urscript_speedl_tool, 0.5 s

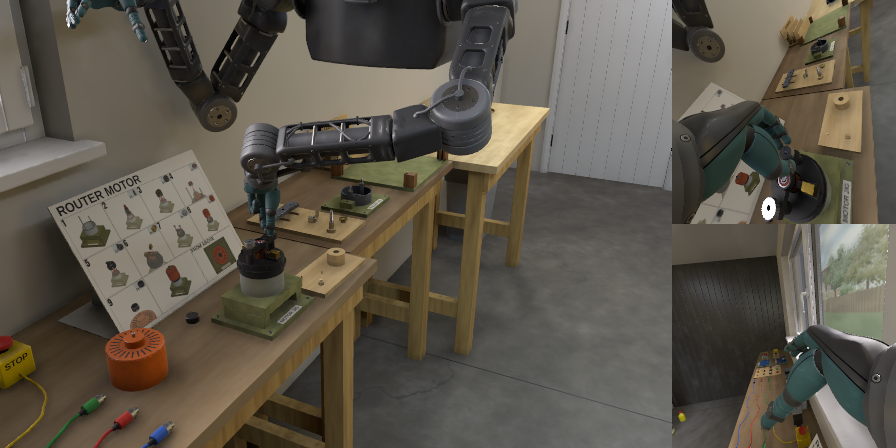R -405 123 1182, 22 62 -75, -74 -39 -54, 96, tips 15 -12 123, 21 106 124, 4 106 125, -13 107 122. L -141 523 1186, 1 100 -1, 22 -1 -98, 25, tips 15 -27 124, 23 -67 125, 6 -67 125, -10 -41 62. Base. Camera 1548, 0 40 92, 100 1 0

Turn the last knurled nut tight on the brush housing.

speedl(in_tool([0.000, 0.000, 0.000, 0.00, 0.00, 0.00]), a=5) # right
rq_move(0) # right
set_thumb([0.000, 0.000, 0.000]) # right
set_index([0.000, 0.000, 0.000]) # right
set_middle([0.000, 0.000, 0.000]) # right
set_ring([0.000, 0.000, 0.000]) # right
speedl(in_tool([0.000, -0.001, -0.001, 0.02, 0.00, -1.87]), a=5) # left
rq_move(188) # left
set_thumb([0.000, 0.000, 0.000]) # left
set_index([0.000, 0.000, 0.000]) # left
set_middle([0.000, 0.000, 0.000]) # left
set_ring([0.000, 0.001, 0.003]) # left
set_base([0.000, 0.000, 0.000])
